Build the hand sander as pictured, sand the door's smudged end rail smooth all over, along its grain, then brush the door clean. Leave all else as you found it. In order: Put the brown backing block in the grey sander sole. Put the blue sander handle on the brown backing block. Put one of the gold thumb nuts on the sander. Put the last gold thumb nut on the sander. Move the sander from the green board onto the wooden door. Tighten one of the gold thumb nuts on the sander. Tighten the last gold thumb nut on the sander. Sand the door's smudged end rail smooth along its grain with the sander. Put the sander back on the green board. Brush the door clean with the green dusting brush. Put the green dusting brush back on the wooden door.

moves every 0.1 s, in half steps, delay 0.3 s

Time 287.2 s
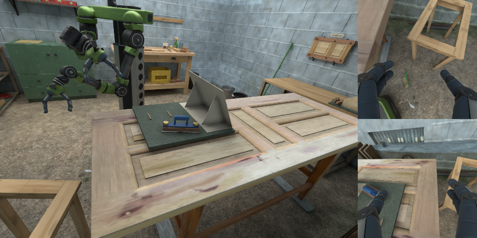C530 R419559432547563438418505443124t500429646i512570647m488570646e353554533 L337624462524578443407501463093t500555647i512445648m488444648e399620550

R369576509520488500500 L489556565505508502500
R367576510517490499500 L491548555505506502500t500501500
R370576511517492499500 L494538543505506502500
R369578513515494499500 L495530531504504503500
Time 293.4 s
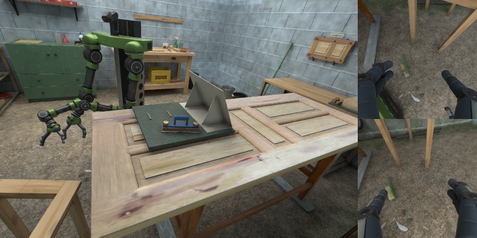C530 R278723499523564427405500470124t500429646i512570647m488570646e304668598 L332693487516582445404500471099t500559645i512442647m488443647e412672564

R502528499e502538504 L501528497e496536497
R502516499
L500508500
hold
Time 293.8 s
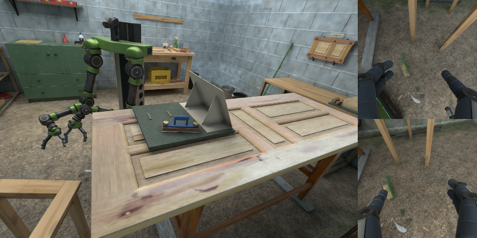C530 R278731499523564427405500470124t500429646i512570647m488570646e304677598 L332701487516582445404500472099t500559645i512442647m488443647e411681564

hold
hold
hold
R499504498 L501504497
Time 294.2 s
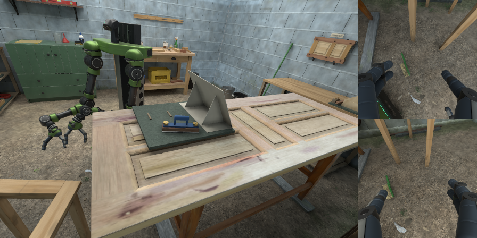C530 R278732499523564427405500470124t500429646i512570647m488570646e304679598 L332703487516582445404500472099t500559645i512442647m488443647e411683564

R499510498e500510500 L501510497e497508499
R499520498e500520500 L501520497e497520499
R500534500e501534502 L501534497e497532499
R502544499e501544502 L501544497e498542501
R502556499e500550500 L502556499e500550500
R502564499e499552498 L500564500e501554502
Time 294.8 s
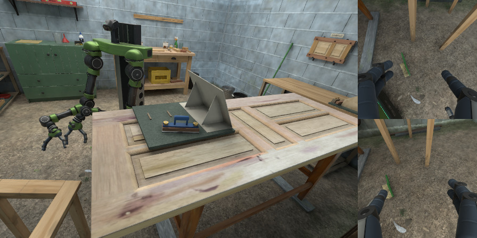C530 R278734499523564427405500470124t500429646i512570647m488570646e304681598 L332704487516582445404500472099t500559645i512442647m488443647e411685564

R499564498e497552499 L500564500e501554502
R499562498e497552499 L499562498e500552500
R499558498e500552500 L501558497e500552500
R500556500e500552500 L501556497e500552500
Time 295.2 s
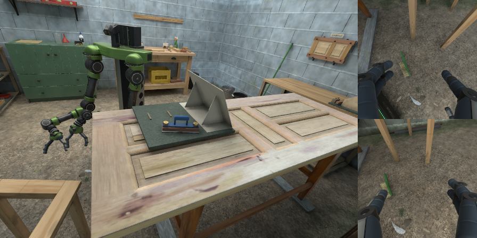C530 R278743499523564427405500470124t500429646i512570647m488570646e304689598 L332713487516582445404500471099t500559645i512442647m488443647e411693564

R500552500e501552502 L502552499e500552500
R500552500e501552502 L500554500e500552500
R501550497e501552502 L500552500e497552499
R501554497e500552500 L499554498e497552499
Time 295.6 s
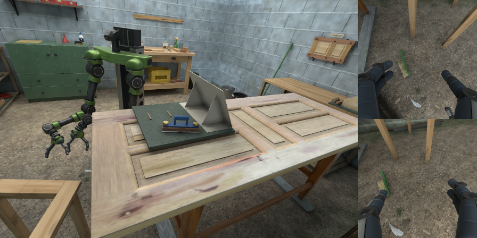C530 R278753499523564427405500470124t500429646i512570647m488570646e304698597 L332723487516582445404500472099t500559645i512442647m488443647e412702564

R502556499e500552500 L501554497e500552500
R500554500e500552500 L501554497e500552500
R500552500e501552502 L502554499e500552500
R500552500e500552500 L500554500e500552500
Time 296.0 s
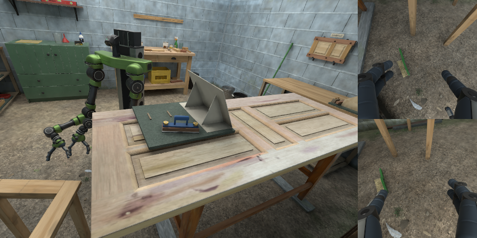C530 R278762499523564427405500470124t500429646i512570647m488570646e304707597 L332732487516582445404500472099t500559645i512442647m488443647e412711564

R500554500e500552500 L500554500e500552500
R500552500e500552500 L499552498e497552499
R499554498e500552500 L501554497e497552499
R501552497e500552500 L501552497e497552499
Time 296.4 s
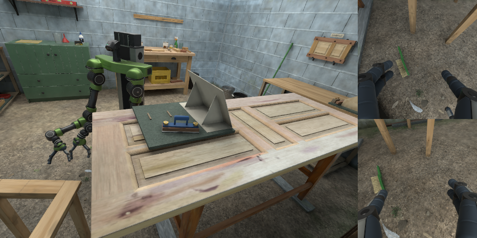C530 R278771499523564427405500470124t500429646i512570647m488570646e304716597 L332741487516582445404500472099t500559645i512442647m488443647e412720564

R501554497e500552500 L502554499e500552500
R502552499e501552502 L500552500e500552500
R500550500e501552502 L500552500e498552501
R500544500e502552504 L500546500e497552499
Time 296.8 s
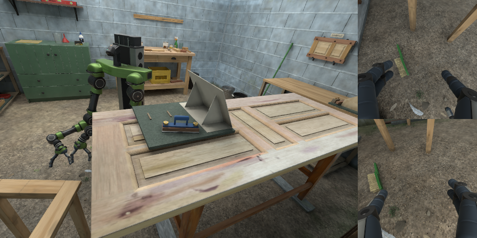C530 R278780499523564427405500470124t500429646i512570647m488570646e304725597 L332750486516582445404500472099t500559645i512442647m488443647e411729564

R500536500e502546504 L499536498e496544497
R500524500e501532502 L499524498e496530497
hold
L502506499
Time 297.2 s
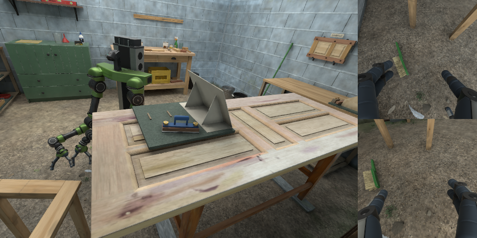C530 R278788499523564427405500470124t500429646i512570647m488570646e304734598 L332759487516582445404500472099t500559645i512442647m488443647e411738564

hold
hold
hold
L507514492503498501500t500493500i500506500m500506500
L517524485507494501500t500488500i500512500m500511500
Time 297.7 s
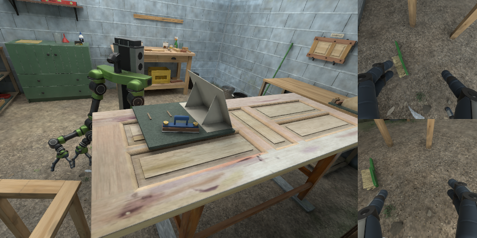C530 R278791499523564427405500470124t500429646i512570647m488570646e304738598 L332761487516582445404500472099t500559645i512442647m488443647e411742564

L528538476510488502500t500488500m500511500
L536550469512484501500t500488500i500512500m500511500
L547562460514482502500t500488500i500512500m500511500
L556574454519478502500t500488500i500512500m500511500
L565584447520476504500t500489500i500512500m500512500
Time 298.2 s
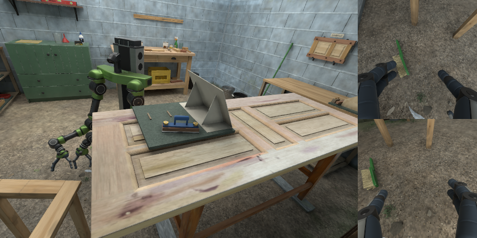C530 R278791499523564427405500470124t500429646i512570647m488570646e304738598 L335765485518584448405500469081t500550645i512451647m488451647e412742564

L571590444520474504500t500496500i500503500m500503500
L575592442520472506500t500486497i500511498m500511498
L574590445520472506500t500498500i500502500m500502500
L572586446519474507500t500488497i500510498m500510498
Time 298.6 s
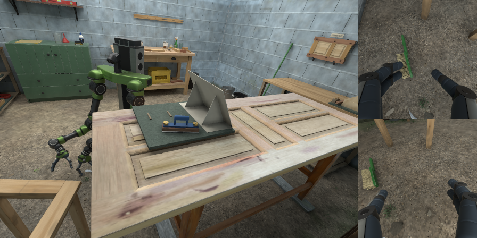C530 R278791499523564427405500470124t500429646i512570647m488570646e304738598 L344776477522589459410503457055t500536645i512464647m488463647e413742562

L570582451515476508500t500504502i500498501m500499501
L565578456512478507500t500503501
L561572460512480507500i500496501m500497501
L555566463510482506500t500503500
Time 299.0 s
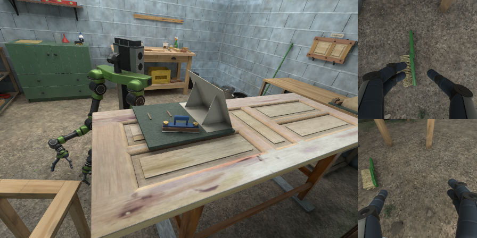C530 R278791499523564427405500470124t500429646i512570647m488570646e304738598 L357792468525593474418506443041t500529644i512471646m488470646e413742559

L553562466508484507500
L546558471508486507500
L539554475505488506500
L529552482504490505500
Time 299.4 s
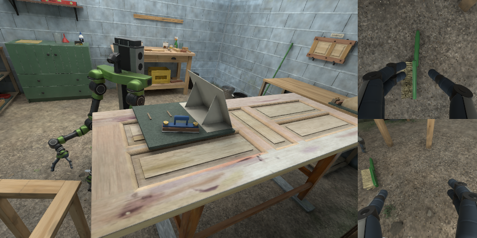C530 R278791499523564427405500470124t500429646i512570647m488570646e304738598 L368805461523596485425507434045t500531645i512469647m488469647e413741554

L519552489
L508546494
L504540498
L500534500
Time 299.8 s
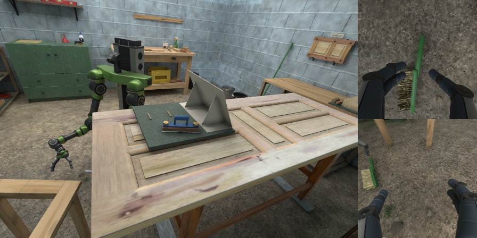C530 R278791499523564427405500470124t500429646i512570647m488570646e304738598 L375814457520597490431507428046t500532645i512469647m488469647e413740550

L500526500
L500518500
hold
hold
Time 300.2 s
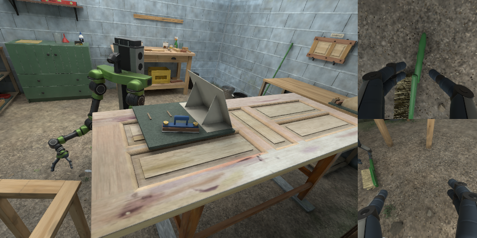C530 R278791499523564427405500470124t500429646i512570647m488570646e304738598 L376821456520598491431507428046t500532645i512469647m488469647e412740548

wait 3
L500502500
L498502501
hold
hold
L500502500
hold
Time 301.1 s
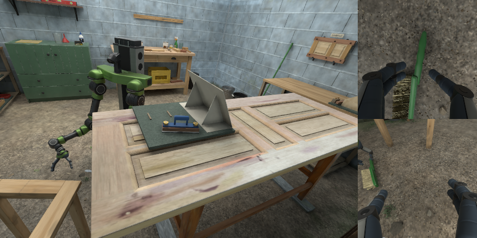C530 R278791499523564427405500470124t500429646i512570647m488570646e304738598 L376823456520598491431507428046t500532645i512469647m488469647e412739548

hold
L502514499500502500500
L503524496498506501500
L504534494499508503500
L504540494499508503500
L505540496
L504538498500504500500
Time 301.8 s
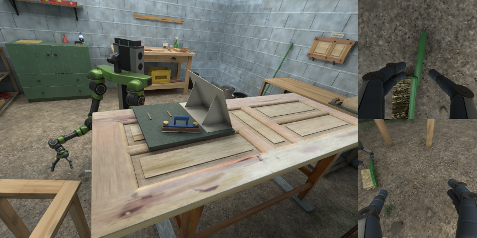C530 R278791499523564427405500470124t500429646i512570647m488570646e304738598 L376824456520597490430507429046t500532645i512469647m488469647e412739547

L502532499
L499526498t500496500i500504500m500505500
L500522500i500505500
L500518500t500495500i500505500m500505500
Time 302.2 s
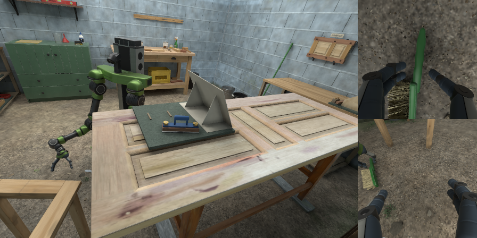C530 R278791499523564427405500470124t500429646i512570647m488570646e304738598 L377831455518598489428506431046t500532645i512469647m488469647e411738545

Lt500495500i500505500m500504500
Lt500494499i500504499m500505499
Lt500498500i500502500m500502500
Lt500495499i500505499m500505499
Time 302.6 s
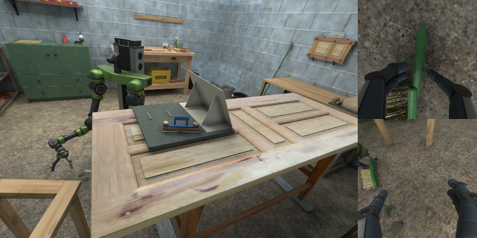C530 R278791499523564427405500470124t500429646i512570647m488570646e304738598 L377835455519598489427506432038t500529645i512473647m488473647e410738542

Lt500498500i500502500m500503500
Lt500490500i500510500m500511500
L500504500t500490501i500511501m500511501
Lt500494500i500506500m500505500
